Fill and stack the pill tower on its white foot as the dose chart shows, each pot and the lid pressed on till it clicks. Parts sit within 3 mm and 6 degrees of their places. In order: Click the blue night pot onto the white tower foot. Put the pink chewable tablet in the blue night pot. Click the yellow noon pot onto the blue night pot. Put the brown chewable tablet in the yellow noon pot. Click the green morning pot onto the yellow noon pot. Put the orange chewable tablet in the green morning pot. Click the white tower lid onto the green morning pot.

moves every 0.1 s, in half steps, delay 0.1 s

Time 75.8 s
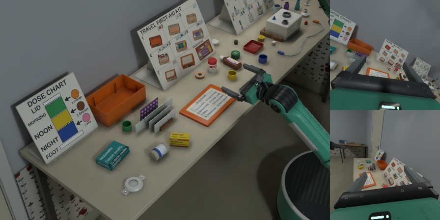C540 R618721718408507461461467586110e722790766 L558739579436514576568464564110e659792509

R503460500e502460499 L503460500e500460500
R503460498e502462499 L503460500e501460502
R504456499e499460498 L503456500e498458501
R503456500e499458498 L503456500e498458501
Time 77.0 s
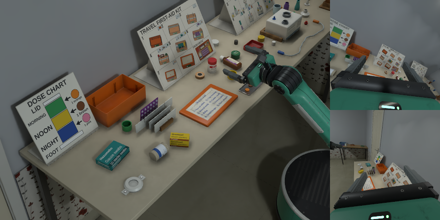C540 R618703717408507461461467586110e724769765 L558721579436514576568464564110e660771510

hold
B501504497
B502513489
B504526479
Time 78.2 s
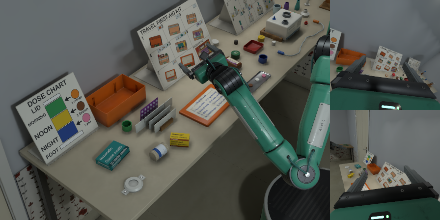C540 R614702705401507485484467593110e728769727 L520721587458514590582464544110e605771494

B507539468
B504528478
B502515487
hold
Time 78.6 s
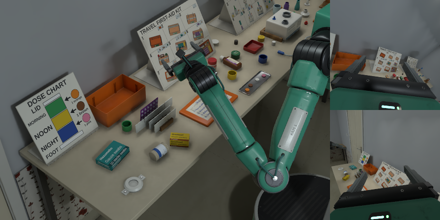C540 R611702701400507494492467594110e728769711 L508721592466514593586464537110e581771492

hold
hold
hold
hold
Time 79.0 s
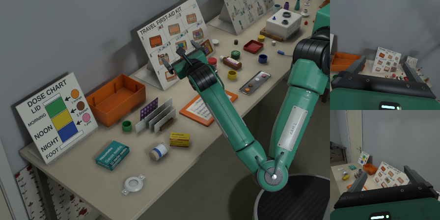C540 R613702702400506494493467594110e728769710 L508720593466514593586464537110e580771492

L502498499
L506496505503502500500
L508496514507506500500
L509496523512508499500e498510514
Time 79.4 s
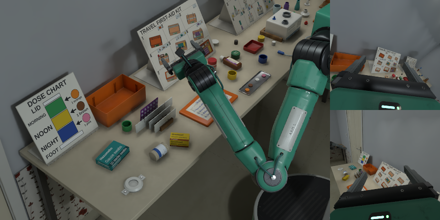C540 R612702701400507494493467594110e727769710 L508720593467513594586463535110e580771492

L511496532516510498500e497514520
L512492538523512498500e497520527
L514490547529514496500e494524533
L514488554533514494500e493526542
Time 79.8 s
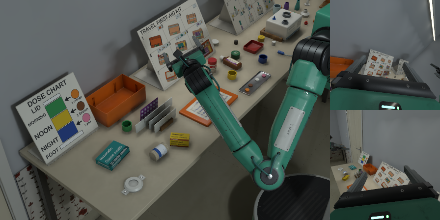C540 R612702701400507494493467594110e727769710 L510719601475499597588458522110e579775497

L513486560537514493500e493528549
L509484565540512491500e491528556
L506484570542510487500e491530563
L503486576542508483500e490530571
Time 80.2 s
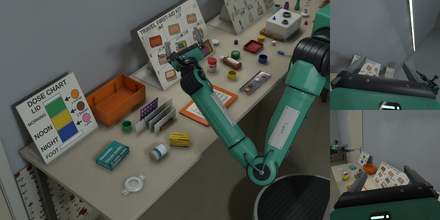C540 R612702701400507494493467594110e727769710 L512717615484473595586449500110e578781507

L502492585541506478500e489528577
L500500596537504473500e488526583
L502510609531502468500e485522589
L508520625522502462500e483518593
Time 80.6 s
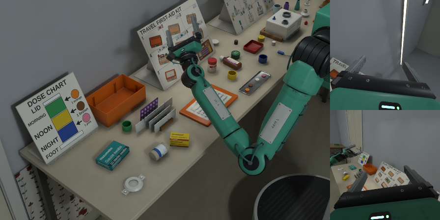C540 R612702701400507495493467594110e727769710 L512716636480449584575437479110e576787524

L521532642511504460500e483512596
L538542660501506460500e482504599
L562554672490510463500e482498602
L590564681477514467500e482492602
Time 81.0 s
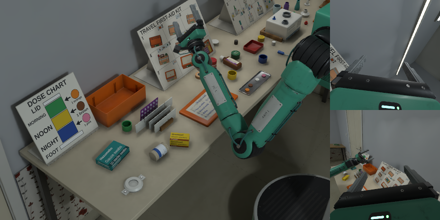C540 R612702702400507495493467594110e727769710 L518724669468451581553420472110e573790545

L619570680466520473500e481484600
R503498498 L649576674457526481500e478476600
L672576657451530493500e477468598
L686570633445532510500e471458597
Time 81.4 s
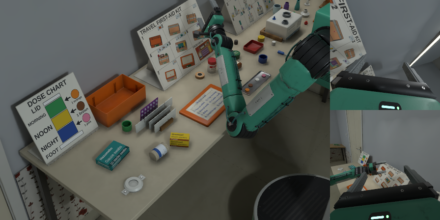C540 R612703702400507495493467594110e727769710 L546740709475479595535407489110e570788568

L688564604441534525500e464448594
L677564572442536539500e461440590
L662564541445538547500e463434583
L644568515446540551500e466432576
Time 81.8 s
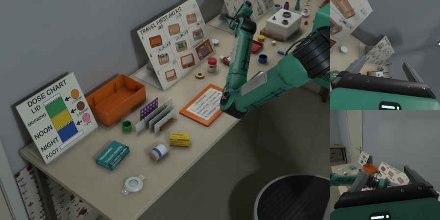C540 R613703702400506494493467594110e728769710 L586755730499519598555418516110e565778589

L620572495448540554500e471432570
L596572480452538554500e477434564
L574568469457536550500e481436556
L555562463459534546500e486442549
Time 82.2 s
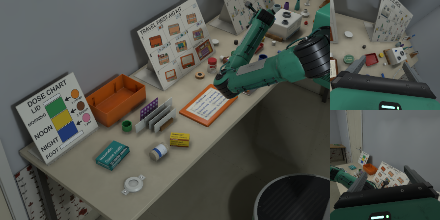C540 R613703702400506494493467594110e728769710 L610771729510555583587455520110e560765604

L535554460464530543500
L521546460470526537500
L512536465473522531500
L506526471479516525500
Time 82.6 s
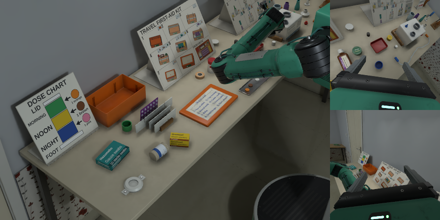C540 R612702702400506494493467594110e727769710 L617783721505577564599488507110e558754613

L503518476484512516500
L501510484490508510500
L500502493
hold
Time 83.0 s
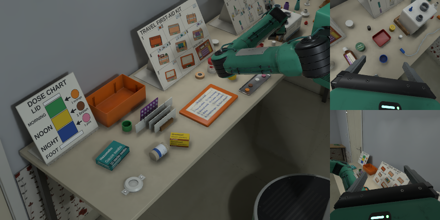C540 R612702702400506494493467594110e727769710 L618786718500583556600500500110e558750616

hold
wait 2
L501496494
hold
hold
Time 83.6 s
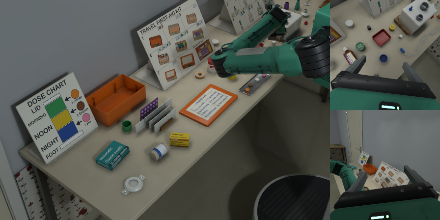C540 R613702702400506494493467594110e727769710 L618786717500583555600500500110e558749616

L500510500500500500460
L499526506500500500460
L501550512500500500460
L502568516501500502478
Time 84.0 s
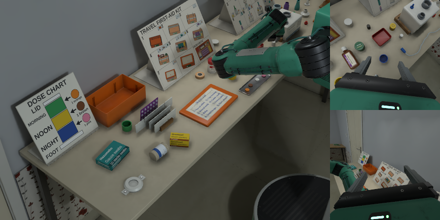C540 R612702702400506494493467594110e727769710 L618790718500583555600500500070e558750616

L502570513
L500558510
L499542506
L500526503
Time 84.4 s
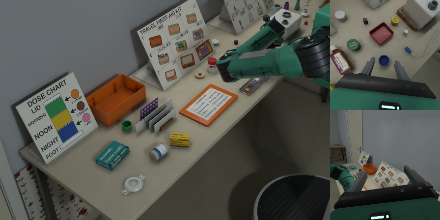C540 R613703702400506494493467594110e727769710 L618805722500583555600501500058e563755616

L500516500
L500510497
hold
hold
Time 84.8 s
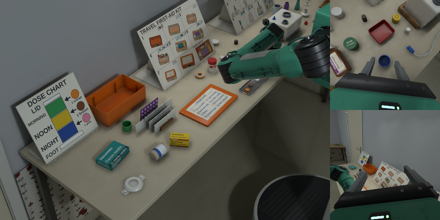C540 R613702702400506494493467594110e727769710 L618809722500583555600501500058e564757616

hold
L500516503
L499534506
L499542506
L500540507
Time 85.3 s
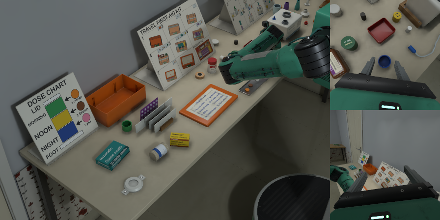C540 R612702702400506494493467594110e727769710 L618811723500583555600501500058e566758616

L501530504
L500514500
L499504498
hold
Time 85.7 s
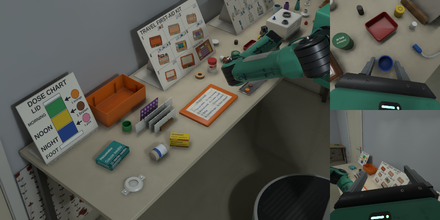C540 R613703702400506494493467594110e727769710 L618820725500583555600501500058e568760616

hold
L500496497500498500473
L500498497
hold
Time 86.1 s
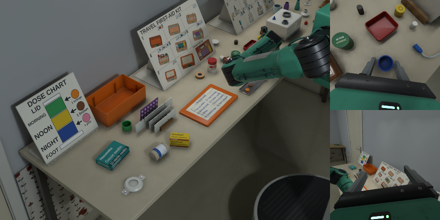C540 R612702702400506494493467594110e727769710 L618820725499583555600501500045e568760616

hold
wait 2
L496488483
L486476466
L466470436502492499500
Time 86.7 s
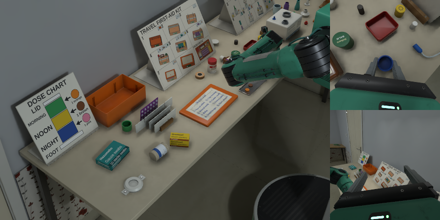C540 R613703702400506494493467594110e727769710 L618819723499583555600501501041e568760616

L450470410502484499500
L439472394500480500500
L432474388498476501500e442508411
L430478388498474501500e447508405
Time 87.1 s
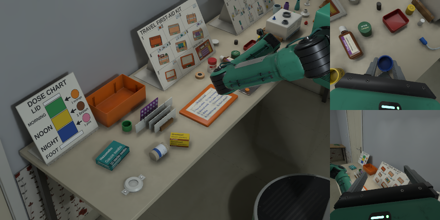C540 R612702702400506494492467594110e727769710 L608813706494583556599500510041e554761602

L428478389500472500500e451504405
L426478390500472500500e455498402
L425480389500470500500
L422482388498468501500
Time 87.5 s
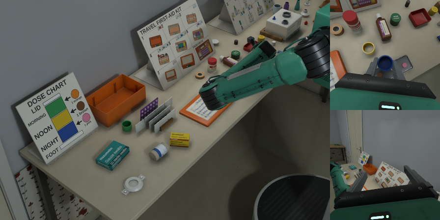C540 R613702702400506494493467594110e728769710 L592808682483583554595500530041e543762580

L422484388498468501500
L421482389500468500500
L421484389500466500500
L422484391498466501500
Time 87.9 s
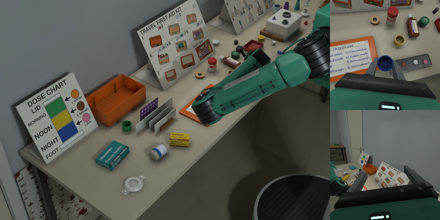C540 R612702702400506494493467594110e728769710 L575804658471583548586500552041e536758557

L422486391498466501500
L419486391500464500500
L418488389500464500500
L419488391498464501500
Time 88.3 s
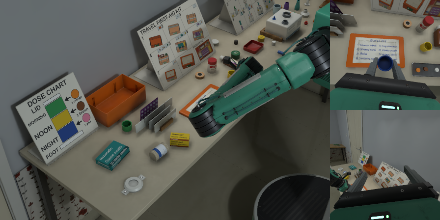C540 R612702702400506494493467594110e728769710 L558801634460583539569499572041e532750533

L420490392498464501500
L422490394500466500500
L422492394500466500500
L420494392498466501500
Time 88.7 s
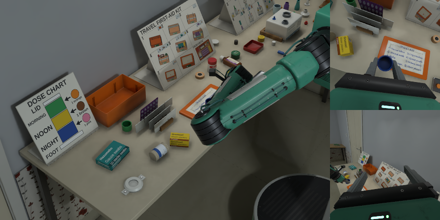C540 R612702702400506494493467594110e728769710 L540799611451583527548499588041e534735510

L419494393498466501500
L420496395500466500500
L420500395500468500500
L418502396498468501500
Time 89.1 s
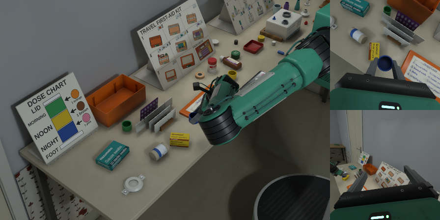C540 R612702701400507494493467594110e728769710 L522798587446583514524499597041e538718494

L418504396500468500500
L419508398500470500500
L418510399498470501500
L419516401498472501500
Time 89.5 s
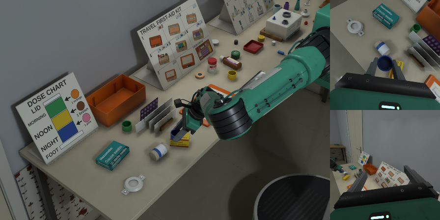C540 R612702701400507494493467594110e728769710 L503799564445583501500499600041e543704485

L419522403500474500500
L419528408500474500500
L423534413500476500500
L433536427500482500500
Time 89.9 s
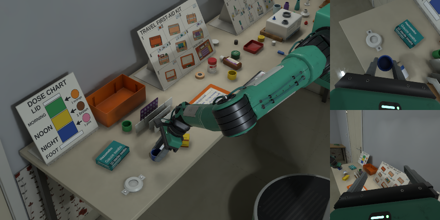C540 R612702701400507494493467594110e728769710 L484805543446583489479500598041e545700483

L448534444498486501500
L464526464498490501500
L479516478500494500500
L493508490
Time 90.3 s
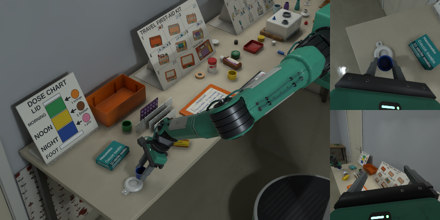C540 R612702701400507494493467594110e728769710 L472812530448583482468500595041e544704485

hold
L503496500
hold
hold
hold
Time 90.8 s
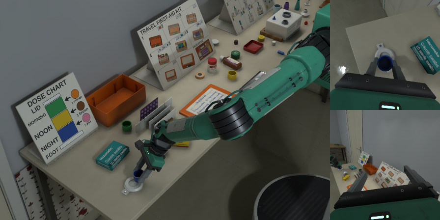C540 R612702701400507494493467594110e728769710 L470814528448584482467500594041e544705485

L504498502
L503496505
L502496503
hold
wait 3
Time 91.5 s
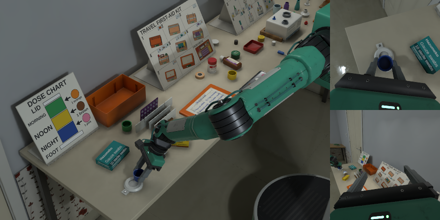C540 R612702701400507494493467594110e728769710 L470814529448584482467500594041e543705486

hold
L493500493
L481502487
L478504486
L480506490
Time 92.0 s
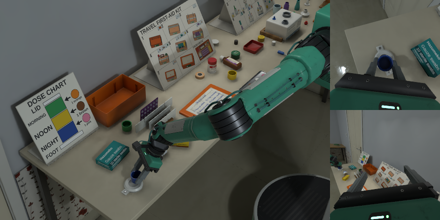C540 R612702701400507494493467594110e728769710 L467814527448584482467500594041e543706486

L489506495
L499508498
L502510499
L503510500
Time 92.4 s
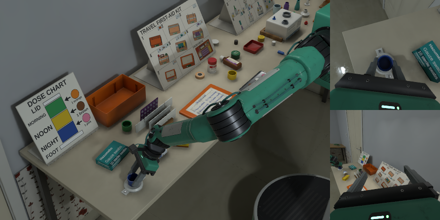C540 R612702701400507494493467594110e728769710 L465817526448584482467500594041e543708487

hold
L503500498
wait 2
L503508500
L502514503500500497500
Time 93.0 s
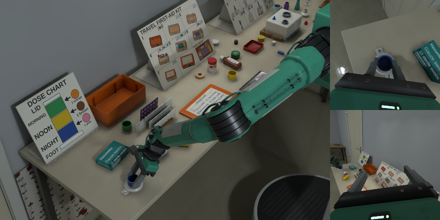C540 R612702701400507494493467594110e728769710 L465818526448583482467500594041e542709487

L502522503
L504524502
L504514502
L503504500502500499500
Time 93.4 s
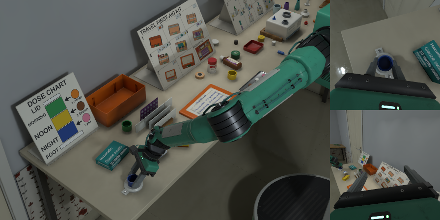C540 R613702702400506494493467594110e728769710 L465818526448583481467500594041e542710488

L504502502
hold
hold
hold
L503498500500500500500
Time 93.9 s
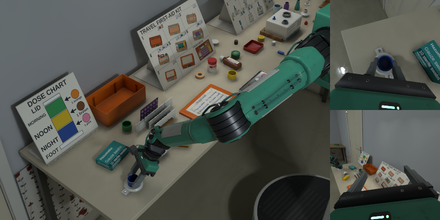C540 R612702701400507494493467594110e728769710 L465818526448583482467500594041e542709487

hold
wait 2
L503498500500500500517
hold
hold
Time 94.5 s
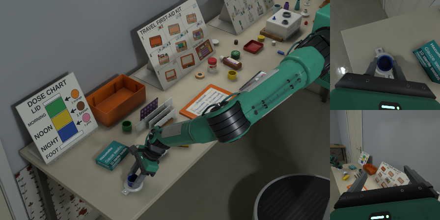C540 R612702701400507494493467594110e728769710 L465818526448583482467500594054e542709487

hold
hold
L509484506
L519468516500502500500
L540454538500508500500
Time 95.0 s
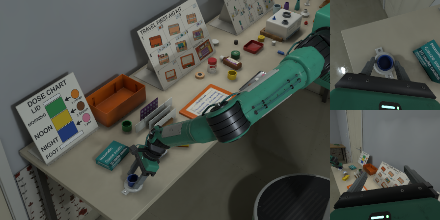C540 R612702701400507494493467594110e728769710 L465817527448583482467500594058e542709487

L561448565500516500500
L578454585500522500500
L586466596500526500471
L589476601500530500500
